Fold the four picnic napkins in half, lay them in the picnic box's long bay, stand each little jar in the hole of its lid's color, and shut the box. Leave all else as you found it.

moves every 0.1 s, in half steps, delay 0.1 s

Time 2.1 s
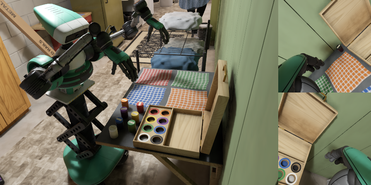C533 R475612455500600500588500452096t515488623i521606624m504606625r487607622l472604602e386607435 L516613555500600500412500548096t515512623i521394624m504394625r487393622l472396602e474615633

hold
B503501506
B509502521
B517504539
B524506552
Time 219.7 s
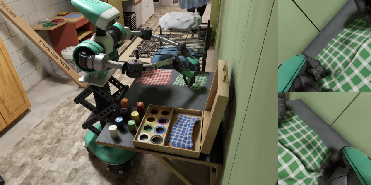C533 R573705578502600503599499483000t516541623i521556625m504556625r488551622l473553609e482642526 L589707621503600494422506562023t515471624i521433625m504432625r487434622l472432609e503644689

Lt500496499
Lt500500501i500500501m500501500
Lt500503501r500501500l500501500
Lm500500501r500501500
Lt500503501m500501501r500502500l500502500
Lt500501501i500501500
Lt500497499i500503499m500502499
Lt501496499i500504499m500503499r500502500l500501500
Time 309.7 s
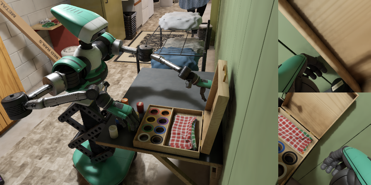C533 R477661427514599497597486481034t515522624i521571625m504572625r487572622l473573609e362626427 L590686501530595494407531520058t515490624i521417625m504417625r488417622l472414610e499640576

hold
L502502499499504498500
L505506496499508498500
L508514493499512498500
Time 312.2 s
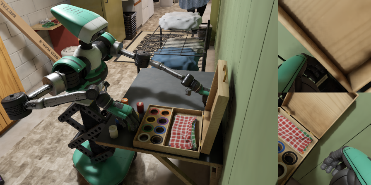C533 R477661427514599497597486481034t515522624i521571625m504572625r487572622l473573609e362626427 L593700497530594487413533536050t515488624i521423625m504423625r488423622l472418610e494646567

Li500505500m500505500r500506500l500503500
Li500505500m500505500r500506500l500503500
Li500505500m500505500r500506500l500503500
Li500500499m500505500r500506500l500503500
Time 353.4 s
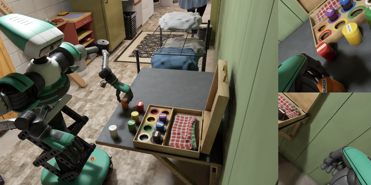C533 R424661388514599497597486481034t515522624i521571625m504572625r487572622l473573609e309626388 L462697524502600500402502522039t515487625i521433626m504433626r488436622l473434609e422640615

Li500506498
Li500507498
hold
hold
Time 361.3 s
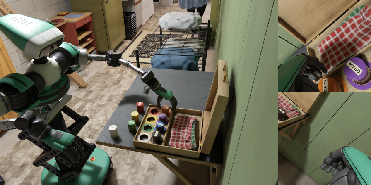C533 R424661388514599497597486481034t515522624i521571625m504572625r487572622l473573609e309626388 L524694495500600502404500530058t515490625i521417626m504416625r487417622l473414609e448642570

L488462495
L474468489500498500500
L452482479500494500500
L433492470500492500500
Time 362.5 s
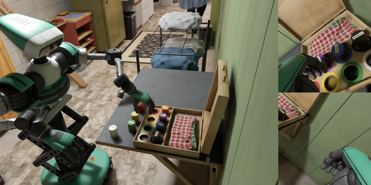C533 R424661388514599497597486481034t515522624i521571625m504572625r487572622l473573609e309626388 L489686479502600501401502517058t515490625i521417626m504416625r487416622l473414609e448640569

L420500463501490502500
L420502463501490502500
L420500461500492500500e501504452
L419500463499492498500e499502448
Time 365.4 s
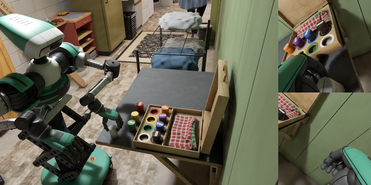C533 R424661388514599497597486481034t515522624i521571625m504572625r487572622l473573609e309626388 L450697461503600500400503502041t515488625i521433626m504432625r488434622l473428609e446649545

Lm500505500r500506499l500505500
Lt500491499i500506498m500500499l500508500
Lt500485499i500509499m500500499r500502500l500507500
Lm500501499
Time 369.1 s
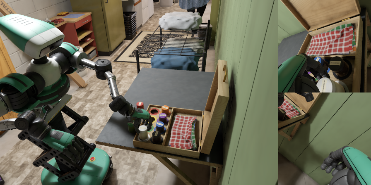C533 R424661388514599497597486481034t515522624i521571625m504572625r487572622l473573609e309627388 L491689447503600501407503463036t515487624i521436626m504434625r488443621l472441609e439636519

L499502504499498502500
L500502506
L500502506499500502500
hold
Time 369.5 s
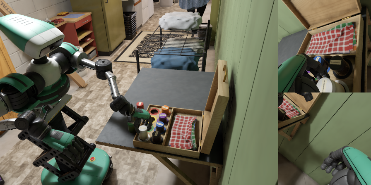C533 R424661388514599497597486481034t515522624i521571625m504572625r487572622l473573609e309627388 L491689448502600501407502463036t515487624i521436626m504435625r488443621l472441609e439637520

hold
hold
L500500500498500501500
L501504502499500502500
L501506502
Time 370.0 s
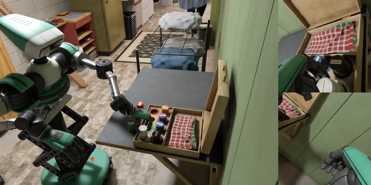C533 R424661388514599497597486481034t515522624i521571625m504572625r487572622l473573609e309627388 L491690448501600500407501463036t515487624i521436626m504434625r488443621l472441609e439637521

L500506500
L500506500
L500506500
hold
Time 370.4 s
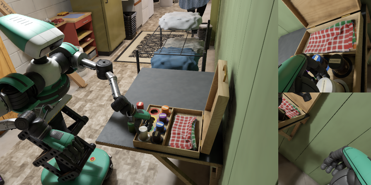C533 R424661388514599497597486481034t515522624i521571625m504572625r487572622l473573609e309627388 L491691449500600500407500463036t515487624i521436626m504434625r488443621l472441609e439638521

hold
hold
L498500501
L498504501
L500508500
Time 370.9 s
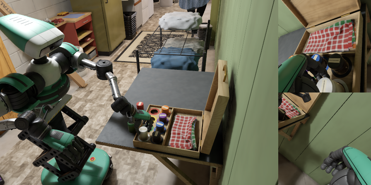C533 R424661388514599497597486481034t515522624i521571625m504572625r487572622l473573609e309627388 L491692449500600500407500463036t515487624i521436626m504434625r488443621l472441609e439638521

L500508500
L498508501
L498510501
L501508502
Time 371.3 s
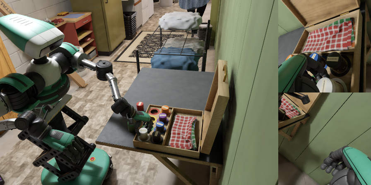C533 R424661388514599497597486481034t515522624i521571625m504572625r487572622l473573609e309627388 L491694449500600500407500463036t515487624i521436626m504434625r488443621l472441609e439639521

L500504500
L500502500
hold
hold
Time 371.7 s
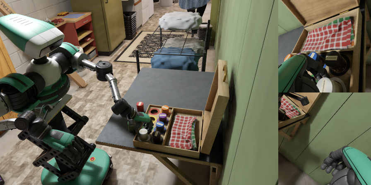C533 R424661388514599497597486481034t515522624i521571625m504572625r487572622l473573609e309627388 L491696449500600500407500463036t515487624i521436626m504434625r488443621l472441609e439640520

hold
Lt500491499i499506499m501503499
Lt501500500i500501500m500501500
Lt500501500i500499500m500499500r500499500l500499500
Lt500501500i500499500m500498500r500498500l500498500
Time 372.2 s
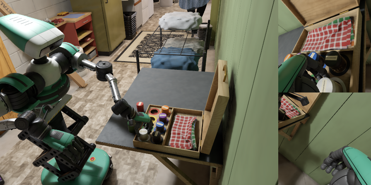C533 R424661388514599497597486481034t515522624i521571625m504572625r487572622l473573609e309627388 L491696449500600500407500463038t516488624i521435626m504434626r488443621l472441609e439640520

Lt500501500i500498500m500497500r500497500l500497500
Lt500502500i500497500m500497500r500496500l500496500
Lt500506500i500488499m500489500r500491500l499489500
Lt500509500i500483499m500485500r500479500l498481500
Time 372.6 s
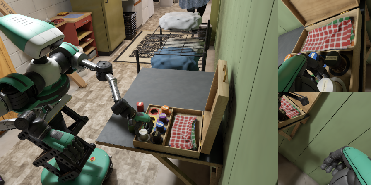C533 R424661388514599497597486481034t515522624i521571625m504572625r487572622l473573609e309627388 L491695448500600500407500463044t515491624i521432626m504430626r488439621l472437609e439640520

Lt500506500r500481501l499482500
Lt499500500r500485500l501486499
Lt500495500r500494500
Lt500494500
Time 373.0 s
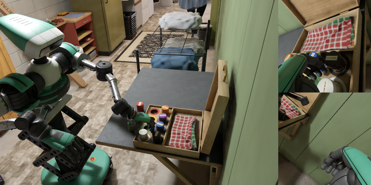C533 R424661388514599497597486481034t515522624i521571625m504572625r487572622l473573609e309627388 L491695449500600500407500463064t515496624i521416625m504416626r487417622l472416609e439640520

Lt500495500
hold
L500496500
L500492500
L498482501
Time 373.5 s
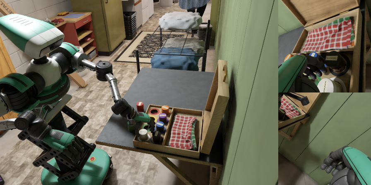C533 R424661388514599497597486481034t515522624i521571625m504572625r487572622l473573609e309627388 L491695448500600500407500463059t515491624i521416625m504416626r487416622l472414609e439640520

L498470501
L497462503500502500500
L494464508500506500500
L487474518500512500500e522484541
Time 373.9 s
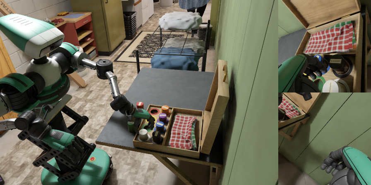C533 R424661388514599497597486481034t515522624i521571625m504572625r487572622l473573609e309627388 L491689449500600500407500464059t515490625i521416625m504416626r487416622l472414609e440637521

L477486529499520498500e530488562
L470494540501526498500
L465500544502528499500
L465502544502530499500
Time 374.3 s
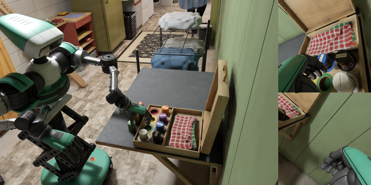C533 R424661388514599497597486481034t515522624i521571625m504572625r487572622l473573609e309626388 L486686455502600500402502479059t515490625i521416625m504416626r487416622l472414609e445635533

L465504544502530499500
L465504545500530500500
L467502543500528500500
L471508537502524499500e506496557
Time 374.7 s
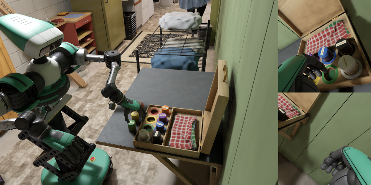C533 R424662388514599497597486481034t515522624i521571625m504572625r487572622l473573609e309626388 L478687465504600499400504500059t515490625i521416625m504416626r487416622l472414609e449636550

L479518527502516499500
L488526516500510500500
L495530506
L499532502
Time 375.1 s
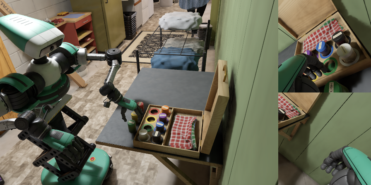C533 R424661388514599497597486481034t515522624i521571625m504572625r487572622l473573609e309627388 L475690469505600499401505511059t515490625i521416625m504416626r487416622l472414609e450636559

L500530500
L500522500
L500516500
L500508500
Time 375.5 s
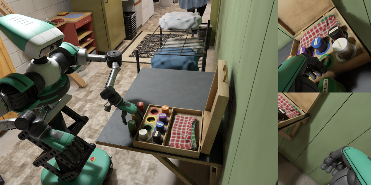C533 R424661388514599497597486481034t515522624i521571625m504572625r487572622l473573609e309627388 L475696470504600499401504511059t515490625i521416625m504416626r487416622l472414609e449639559

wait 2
Lt500497500i500503500m500503500r500503500l500504500
Lt500495500i500505500m500505500r500505500l500506500
Li500505500m500505500r500505500l500506500
Lt500496500i500505500m500505500r500505500l500506500
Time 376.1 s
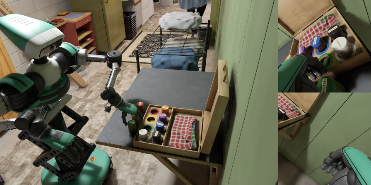C533 R424661388514599497597486481034t515522624i521571625m504572625r487572622l473573609e309627388 L475697469504600499401504511054t515488625i521419625m504419626r487419622l472418609e449640559

Lt500501500i500505500m500506500r500505500l500506500
Li500505500m500506500r500505500l500506500
Li500505500m500506500r500505500l500506500
Li500505500m500506500r500505500l500506500
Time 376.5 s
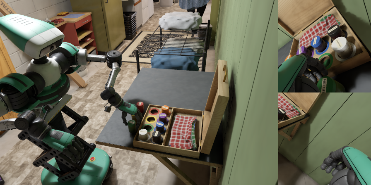C533 R424661388514599497597486481034t515522624i521571625m504572625r487572622l473573609e309627388 L475697469504600499401504511047t515487625i521425625m504426626r487425622l472426609e449640559

Li500505500m500506500r500505500l500505500
Li500505500m500506500r500505500l500505500
Li500505500m500506500r500505500l500505500
Li500505500m500501499r500505500l500505500
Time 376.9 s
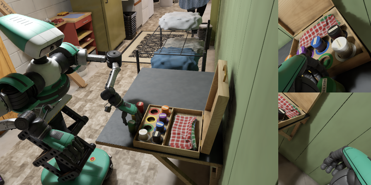C533 R424661388514599497597486481034t515522624i521571625m504572625r487572622l473573609e309627388 L475697469504600499401504511041t515488625i521431625m504433626r488432622l472432609e449640559

Li500505500r500505500l500505500
L498500501t500494499i500501499m500502499r500506500
Lt500488499i500503499m500505499
hold
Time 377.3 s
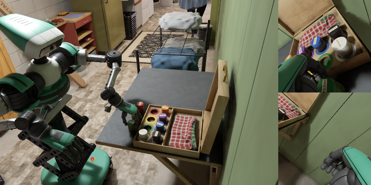C533 R424661388514599497597486481034t515522624i521571625m504572625r487572622l473573609e309627388 L475697469504600499401504511039t515489624i521434626m504434625r487438622l472438609e449640559

Lt500489499i500505499
Lt501489499i499506498
Lm501506498
Lt501489499
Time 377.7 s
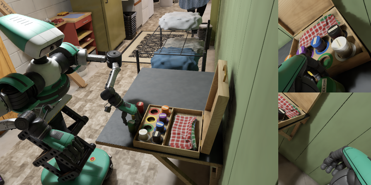C533 R424661388514599497597486481034t515522624i521571625m504572625r487572622l473573609e309627388 L475697470504600499401504511037t515486624i521434625m503434626r488441622l472439609e449640559

Lt500488499
hold
L500494500
L500490500
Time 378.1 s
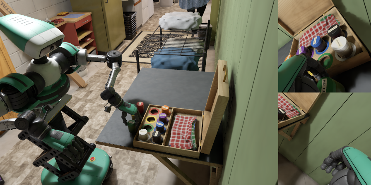C533 R424661388514599497597486481034t515522624i521571625m504572625r487572622l473573609e309627388 L475697470504600499401504511037t515486624i521434625m504435625r488441622l472439609e449640559

L500480500
L500470500
L502456499e502474499
L504448501t500487498
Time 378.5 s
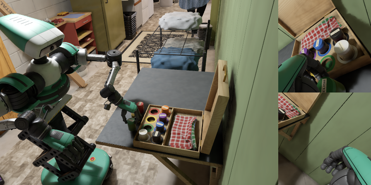C533 R424661388514599497597486481034t515522624i521571625m504572625r487572622l473573609e309627388 L475692469504600499401504511037t515486624i521434625m504435625r488441622l472439609e449639559

L508444500500496500500t500485498i500507498m500506498
L512448499500492500500t500484498
L524460495500486500500i500508498m500507498
L532476495500478500500
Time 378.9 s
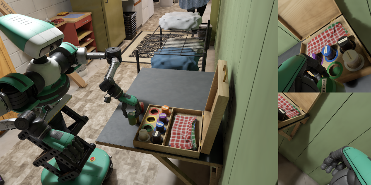C533 R424661388514599497597486481034t515522624i521571625m504572625r487572622l473573609e309626388 L477682469505600499400505507037t515486624i521434625m504435625r488441622l472439609e450633559

L538490493500472500500
L541496492500468500500
L543498492500468500500
L543500492501468498500e493494456
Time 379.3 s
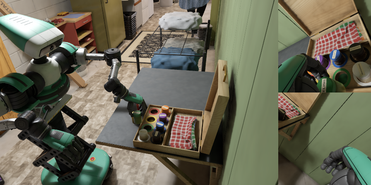C533 R424661388514599497597486481034t515522624i521571625m504572625r487572622l473573609e309626388 L485680468504600500401504486036t515486624i521434625m504435626r488441622l472439609e450633552

L542502494501470498500
L536504496499474498500
L526514497500480500500
L518524497500488500500
